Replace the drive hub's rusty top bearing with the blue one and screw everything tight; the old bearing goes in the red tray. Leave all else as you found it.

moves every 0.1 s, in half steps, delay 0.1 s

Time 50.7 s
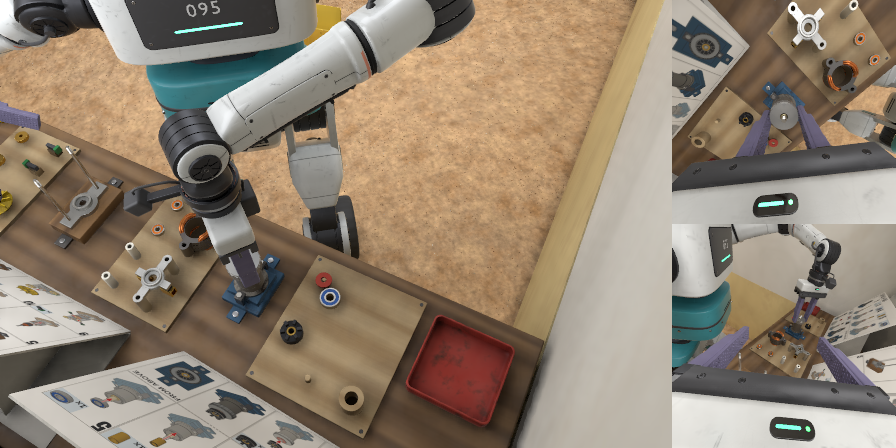C558 R385641369593536493497489401128e315661434 L458676343500600499440501580048e521594382

L500500500502390501500
L500500500502392501500
L500500500502392501500
L500500500502390501500
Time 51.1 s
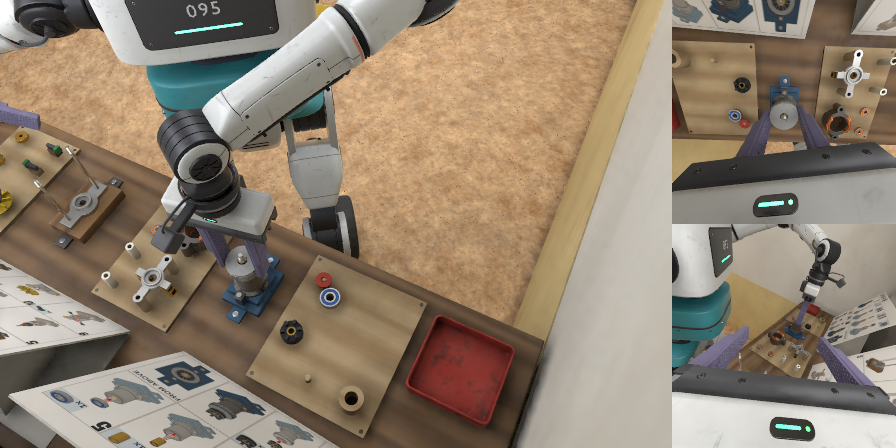C558 R385641369593536493497489401128e315661434 L458676343500600500400500510048e518589384

L500500500502390501500e482472513
L500500500502392501500
L500500500500392500500
L500500500500390500500
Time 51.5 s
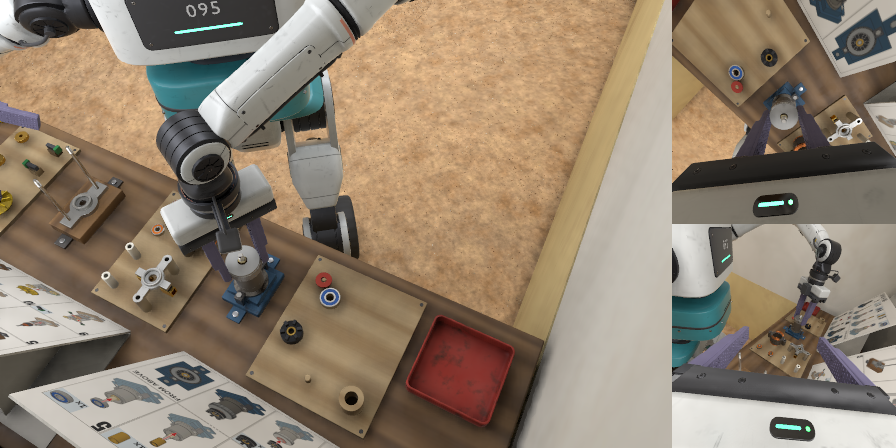C558 R385641369593536493497489401128e315661434 L458676343500600500426500433048e513583387

L500500500500392500500
L500500500500392500500
L500500500500416500500
L500500500500460500500
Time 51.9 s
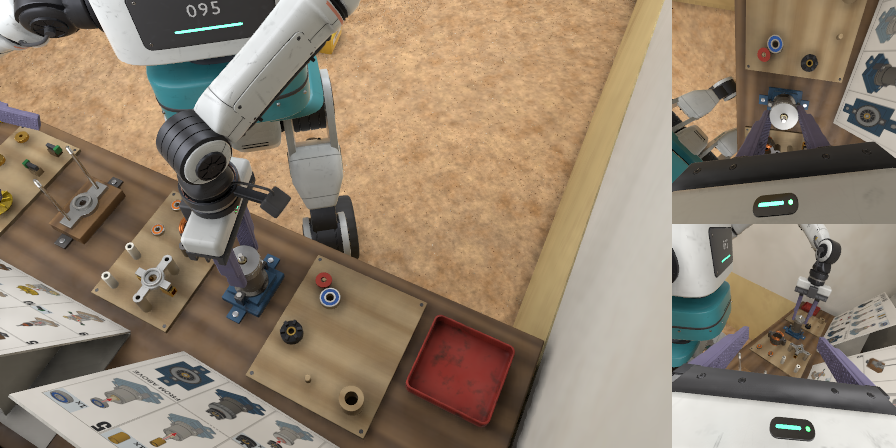C558 R385641369593536493497489401128e315661434 L458676343500600500493500400048e509579390

hold
hold
L500500500500500500515
hold
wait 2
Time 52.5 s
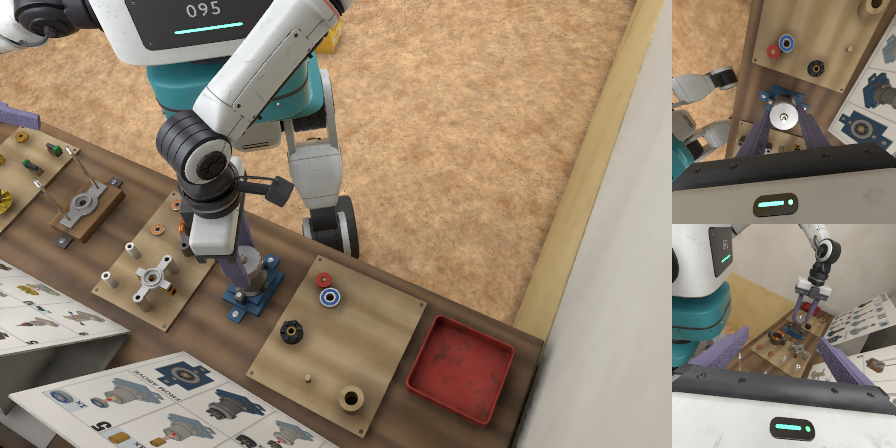C558 R385641369593536493497489401128e315661434 L458676343500600500498500400049e508578390

hold
hold
L500500500500508500500
L500500500500546500500
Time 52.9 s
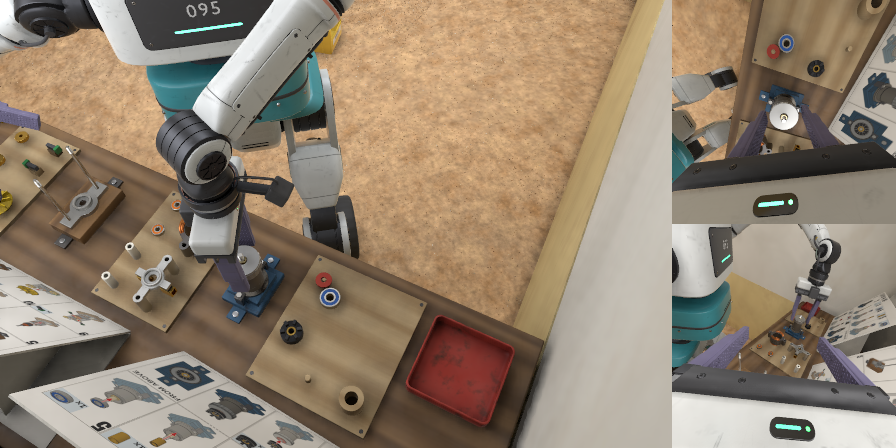C558 R385641369593536493497489401128e315661434 L458676343500600500497500400063e508578390

L500500500500586500500
L500500500500602500500
L500500500500606500500e523522487
L500500500500606500500
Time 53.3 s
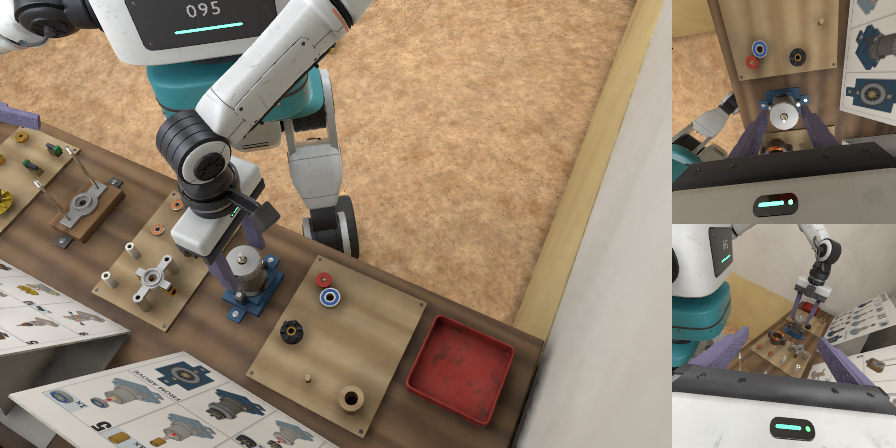C558 R385641369593536493497489401128e315661434 L458676343500600500438500422063e513583387

L500500500500606500500
L500500500500606500500
L500500500499606502500
L500502500499606502500e516520493
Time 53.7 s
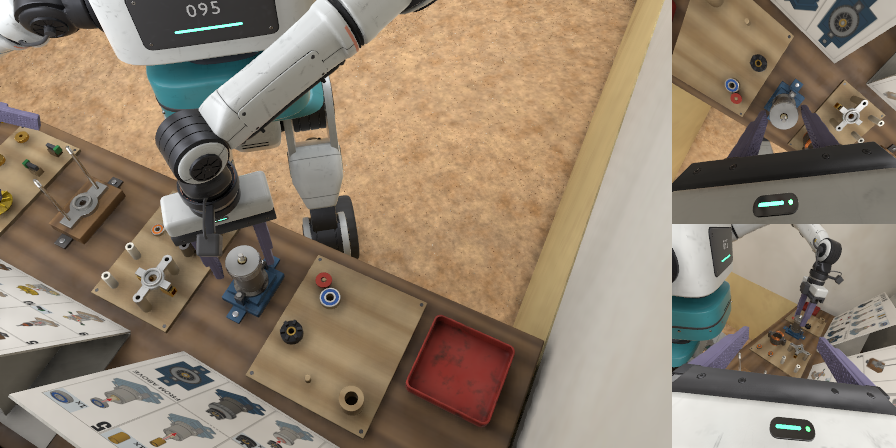C558 R385641369593536493497489401128e315661434 L458676343500600500400500492063e518589384

L503502499500606500500
L500500500500606500500
L500500500500606500500
L500500500500606500500
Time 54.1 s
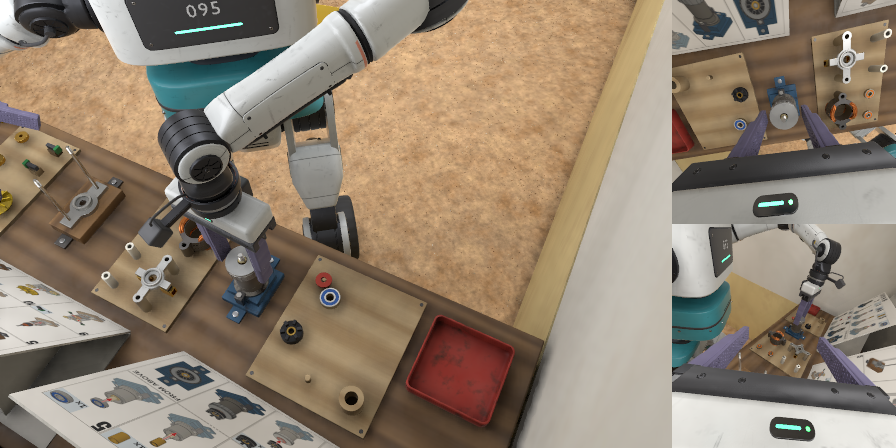C558 R385641369593536493497489401128e315661434 L458676343500600500426500567063e521594382

L500500500500606500500
L500500500500606500500e506518494
L500500500500606500500
L500500500500606500500
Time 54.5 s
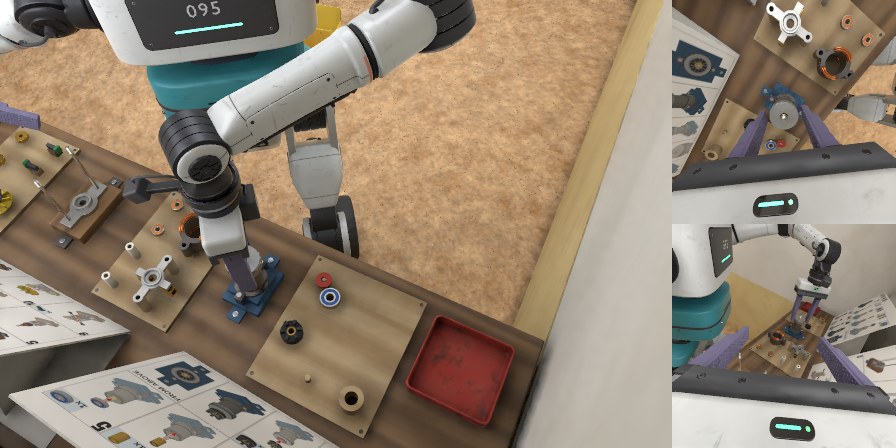C558 R385641369593536493497489401128e315661434 L458676343500600500498500600063e523599381

L500500500500606500500
L500500500500606500500e503514495
L500500500500606500500
L500500500500606500500
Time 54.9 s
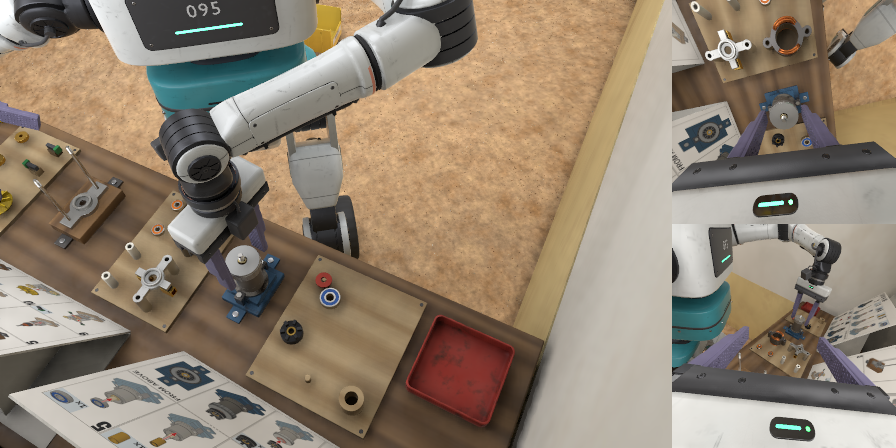C558 R385641369593536493497489401128e315661434 L459676343500600500571500570063e524603379

L500502500500606500500
L500500500500608500500
L500500500500600500500e499510497
L500500500500560500500
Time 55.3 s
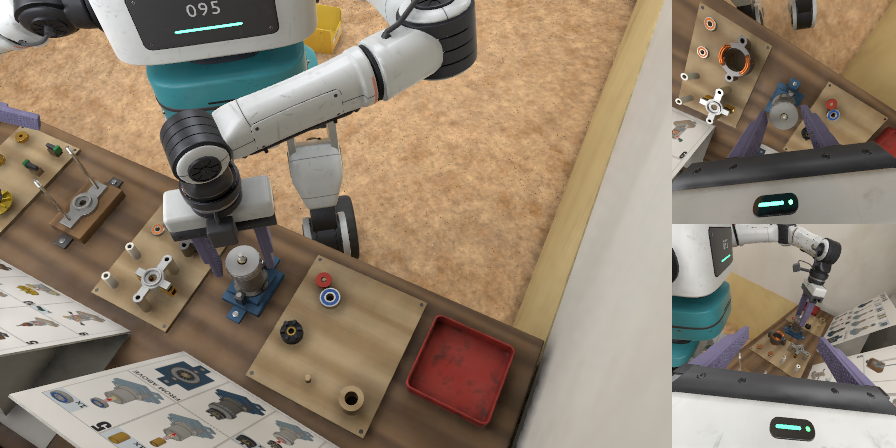C558 R385641369593536493497489401128e315661434 L458676343500600500600500497063e525607379

L500500500500520500500
L500500500
hold
L500500500500500500460
L500500500500500500460
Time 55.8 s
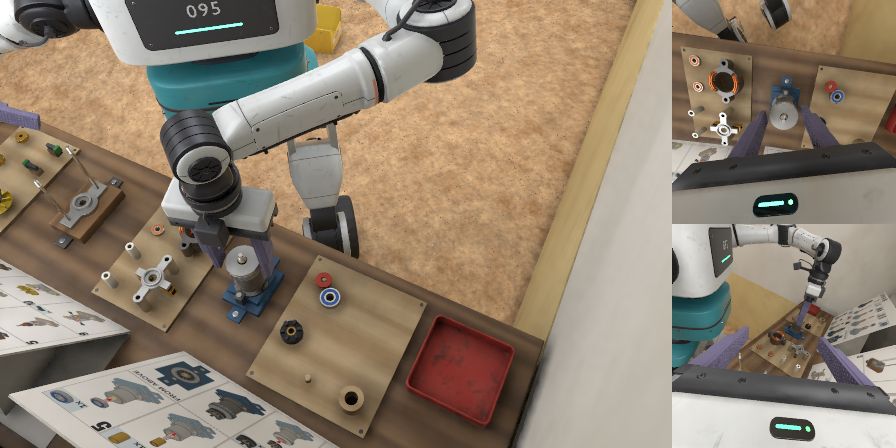C558 R385641369593536493497489401128e315661434 L458676343500600500598500479063e525607379

L500500500500500500460
L500500500500500500460
L500500500500492500490
L500500500501454498490
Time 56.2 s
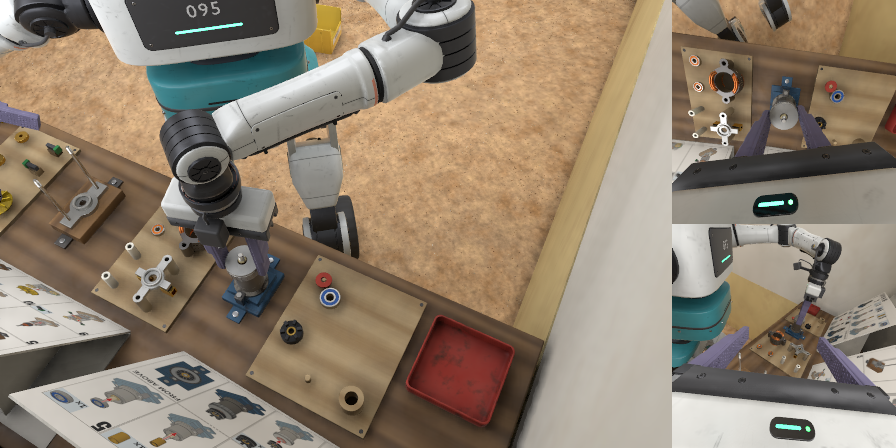C558 R385641369593536493497489401128e315661434 L458676343500600500598500480050e525607379

L500500500501414498490
L500500500498396499500
L500500500499394497500e495482504
L500500500501394498500
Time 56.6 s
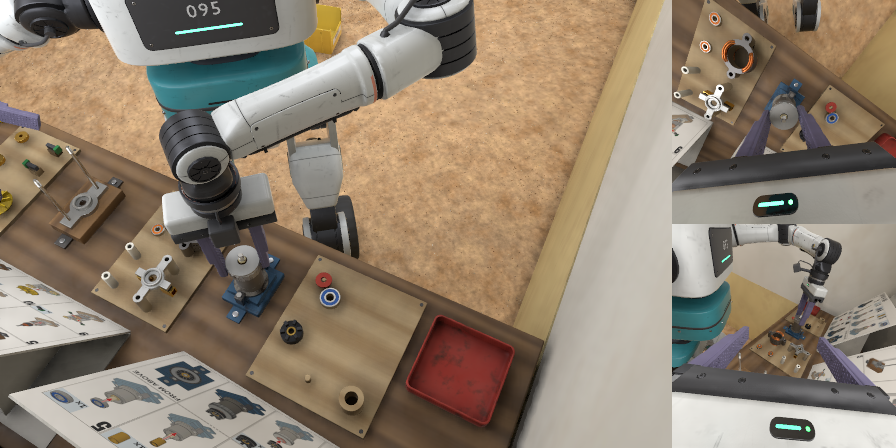C558 R385641369593536493497489401128e315661434 L458676343500600500591500542050e524604379

L500500500501394498500e493478505
L500500500501394498500
L500500500501394498500
L500500500503394499500
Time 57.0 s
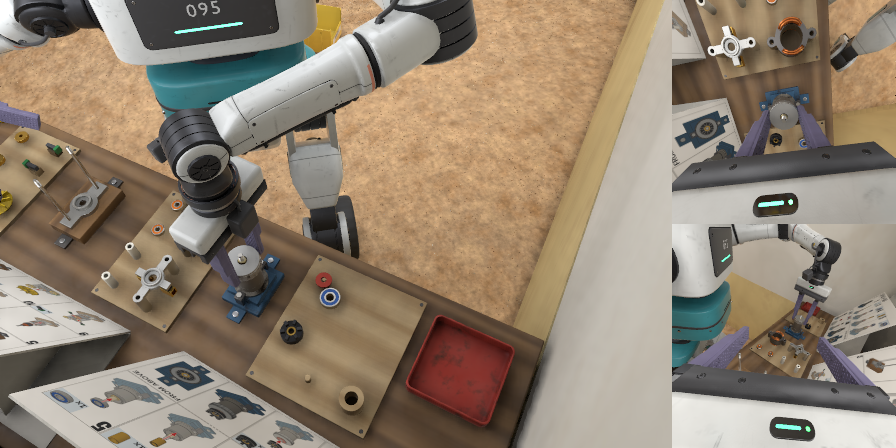C558 R385641369593536493497489401128e315661434 L458676343500600499532501595050e523600380

L500500500503394499500e490480506
L500500500503392499500
L500500500503392499500
L500500500502394501500
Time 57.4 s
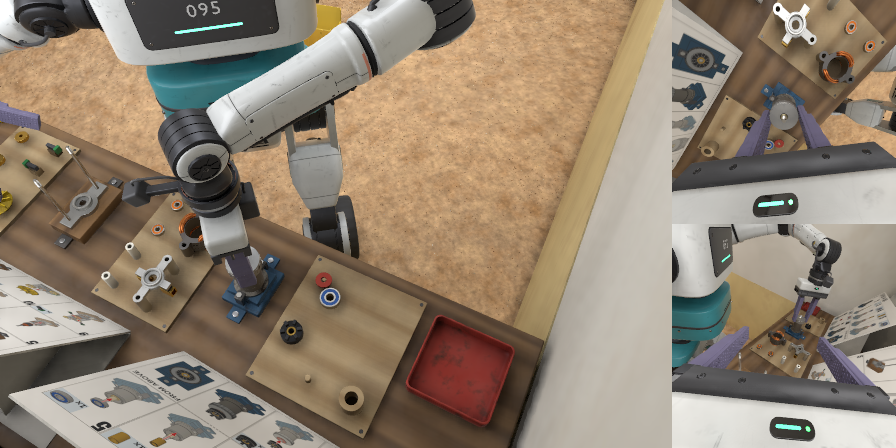C558 R385641369593536493497489401128e315661434 L458676343500600500452500588050e521595382

L500500500502394501500e488476509
L500500500502394501500
L500500500502394501500
L500500500500394500500
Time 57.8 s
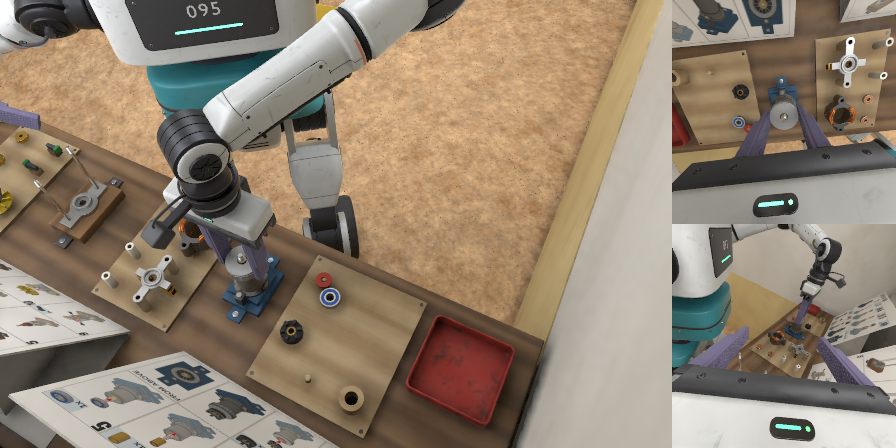C558 R385641369593536493497489401128e315661434 L458676343500600500403500526050e518590384

L500500500500394500500
L500500500500394500500e482472513
L500500500500394500500
L500500500500394500500
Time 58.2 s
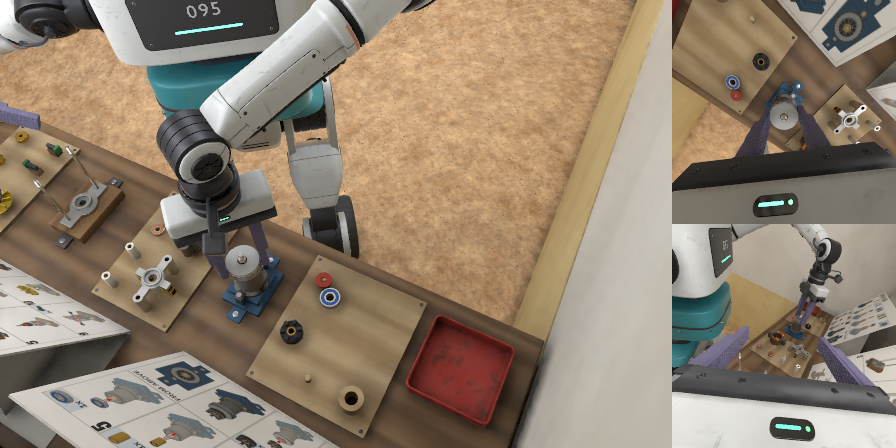C558 R385641369593536493497489401128e315661434 L458676343500600500415500448050e514584386

L500500500500392500500
L500500500500392500500
L500500500500402500500
L500500500500440500500
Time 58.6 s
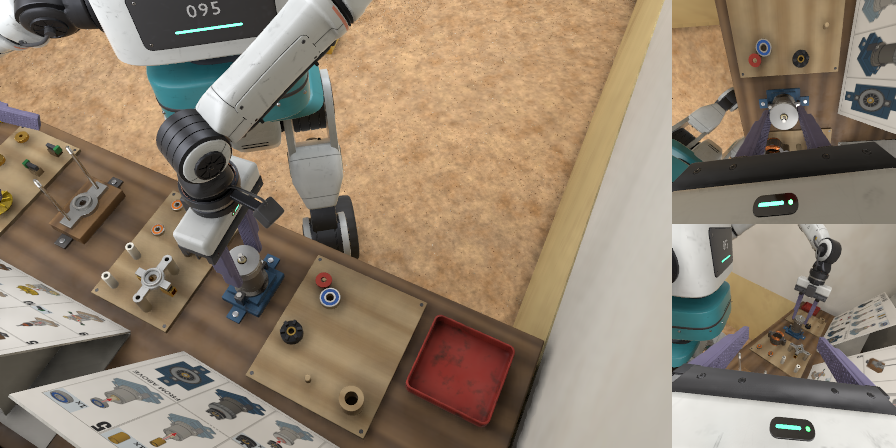C558 R385641369593536493497489401128e315661434 L458676343500600500480500402050e510579389

hold
L500500500500496500500
hold
hold
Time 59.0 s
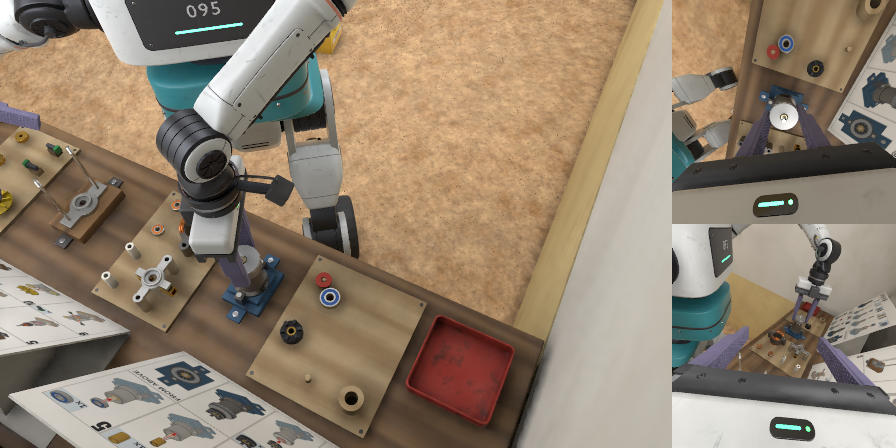C558 R385641369593536493497489401128e315661434 L458676343500600500498500400050e509579390

L500500500500502500514
L500500500500502500513
hold
hold
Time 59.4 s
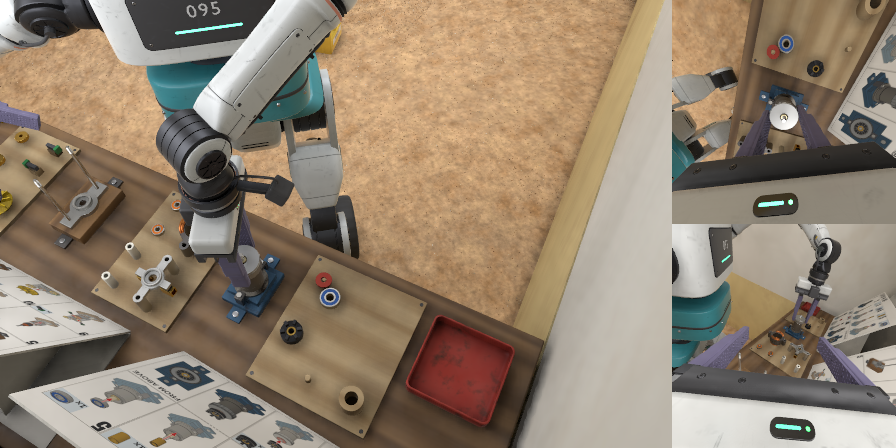C558 R385641369593536493497489401128e315661434 L458676343500600500497500400062e509579390

L500500500500506500500
L500500500500544500500
L500500500500586500500
L500502500500604500500e521522486
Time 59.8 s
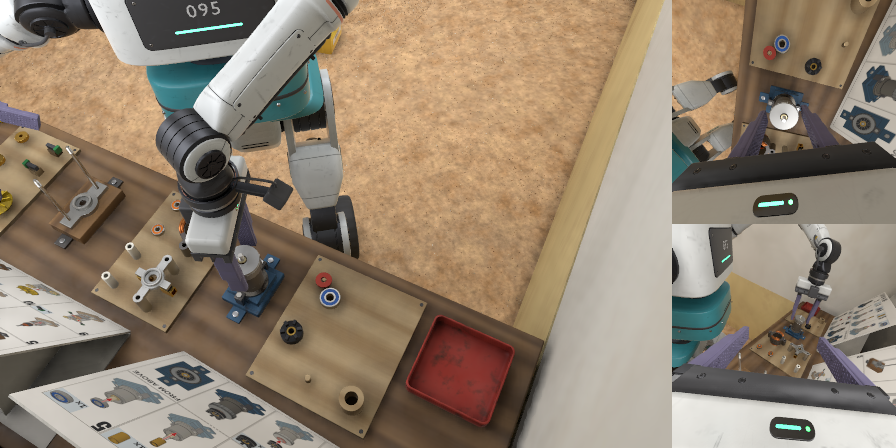C558 R385641369593536493497489401128e315661434 L458676343500600500474500404063e512581388

L500500500500606500500
L500500500500606500500
L500500500500606500500
L500500500500606500500
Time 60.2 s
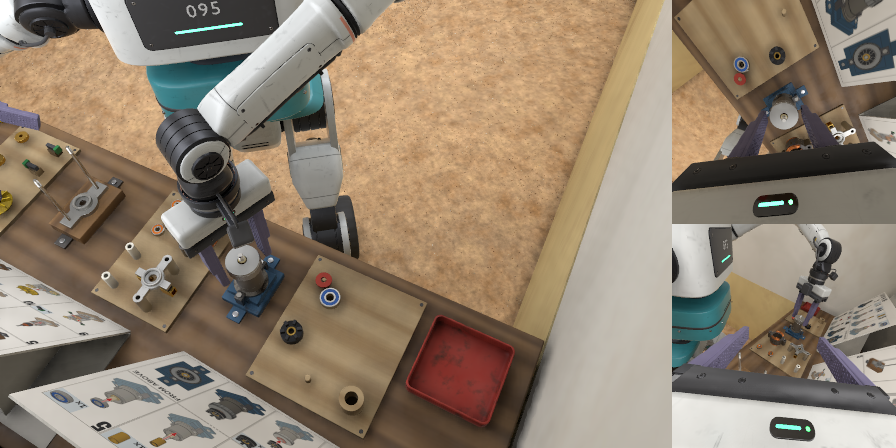C558 R385641369593536493497489401128e315661434 L458676343500600500412500453063e516587385

L500500500500606500500
L500500500500606500500e514522492
L500500500501606503500
L500500500502606501500
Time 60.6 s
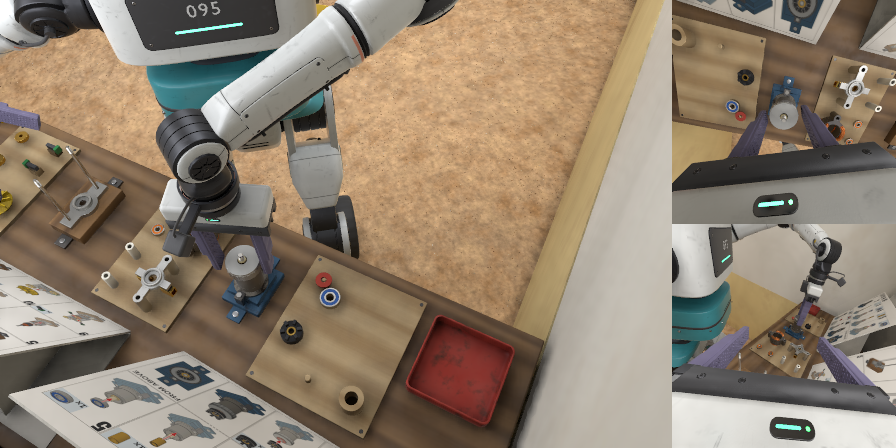C558 R385641369593536493497489401128e315661434 L458676343500600500405500532063e520592383

L501500498500606500500
L500502500499606502500e508516493
L499502502500606500500
L500500500500606500500
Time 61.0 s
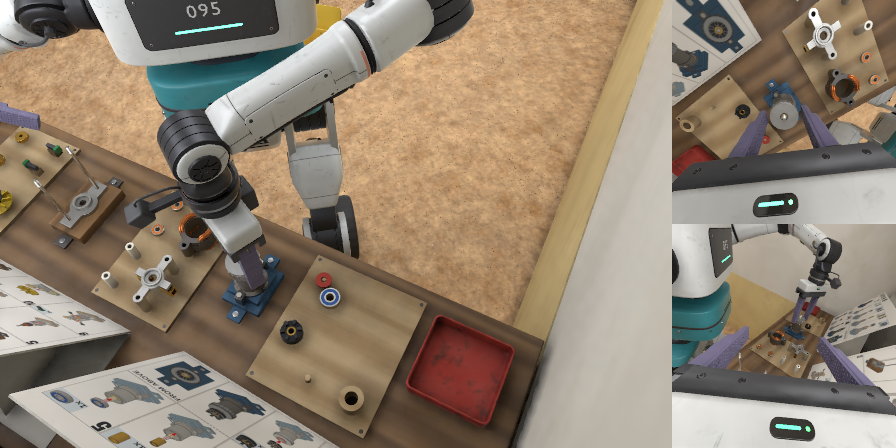C558 R385641369593536493497489401128e315661434 L459676343500600500458500591063e522597381

L500500500500606500500
L500500500500606500500
L500500500500606500500
L500500500500606500500e506516497
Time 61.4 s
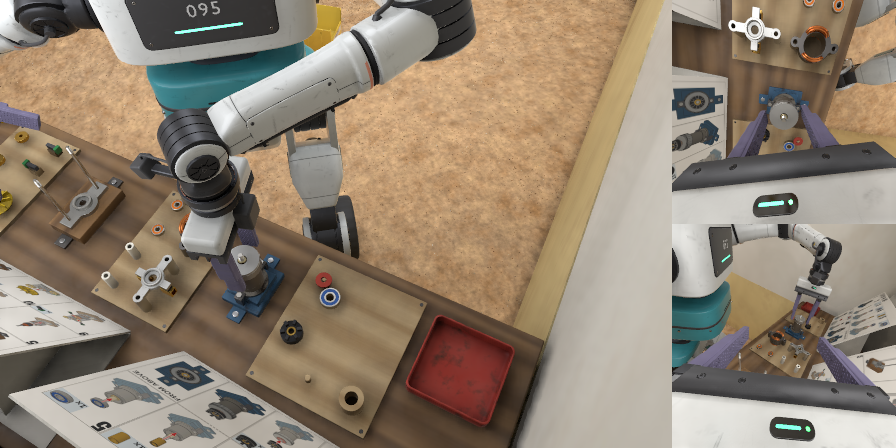C558 R385641369593536493497489401128e315661434 L458676343500600500537500593063e523602380

L500500500500606500500
L500500500500606500500
L500500500500600500500
L500500500500562500500e496502498
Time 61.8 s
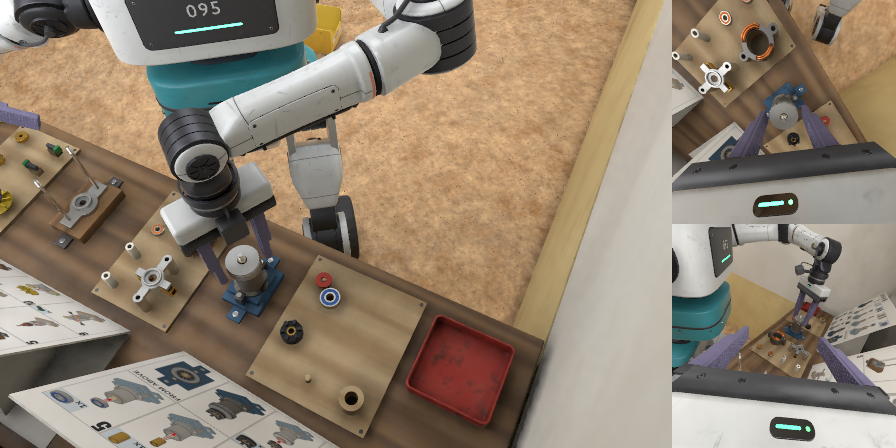C558 R385641369593536493497489401128e315661434 L458676343500600500593500537063e524605379

hold
L500500500500502500500
hold
L500500500500500500460
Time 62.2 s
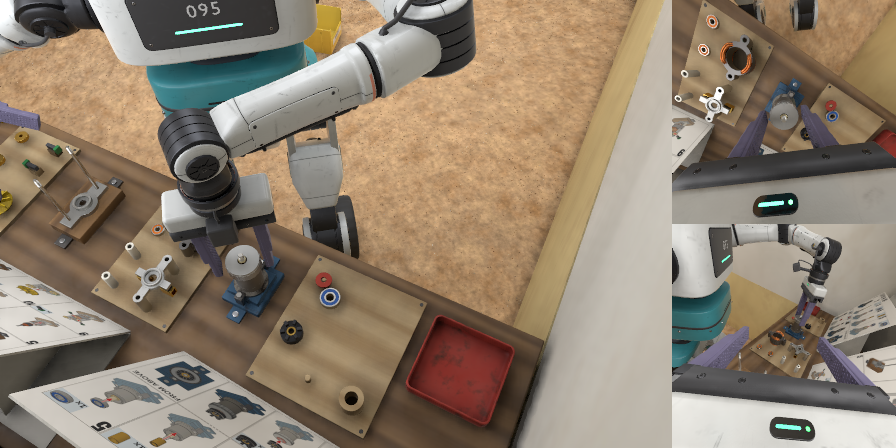C558 R385641369593536493497489401128e315661434 L458676343500600500598500520063e524605379

L500500500500500500460
L500500500500500500460
hold
L500500500500500500460
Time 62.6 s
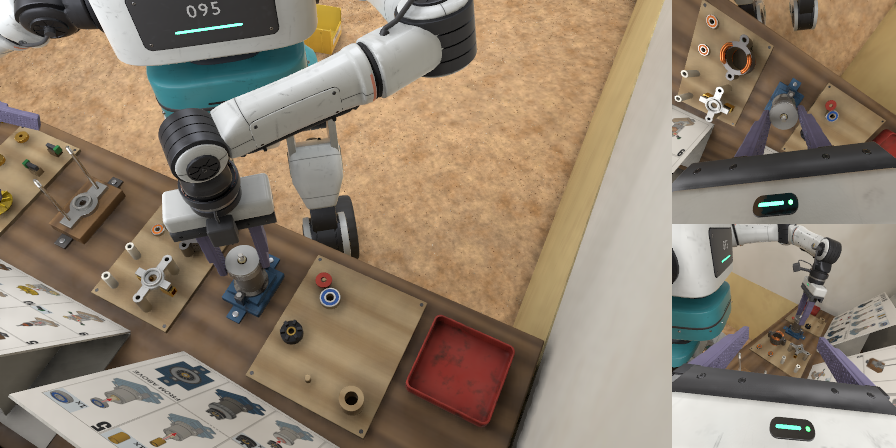C558 R385641369593536493497489401128e315661434 L458676343500600500598500520049e524605379

L500500500500500500490
L500500500500492500490
L500500500500454500490
L500500500500414500500
L500500500500398500500
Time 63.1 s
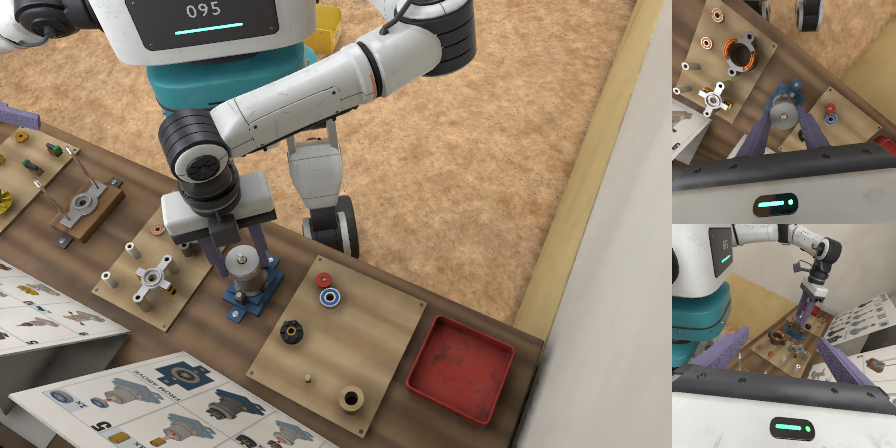C558 R385641369593536493497489401128e315661434 L458676343500600500590500543049e524604379

L500500500500394500500
L500500500500394500500e493478505
L500500500500394500500
L500500500502392501500
